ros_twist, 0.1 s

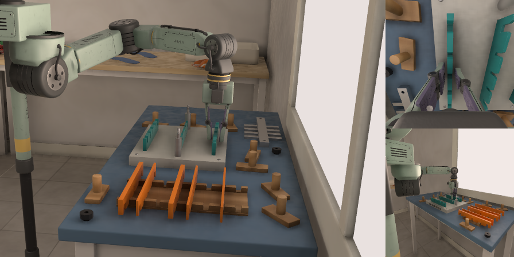R 683 124 55, 0 0 -100, -100 0 0, 22. Base. Camera 728 -1208 468, -8 95 -29, 99 9 4

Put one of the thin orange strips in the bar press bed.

twist: {linear: {x: -0.001, y: -0.005, z: 0.115}, angular: {x: 0.00, y: 0.00, z: 0.00}}
gripper: {position: 0.022}
cmd_vel: {linear: {x: 0.000, y: 0.000}, angular: {z: 0.00}}
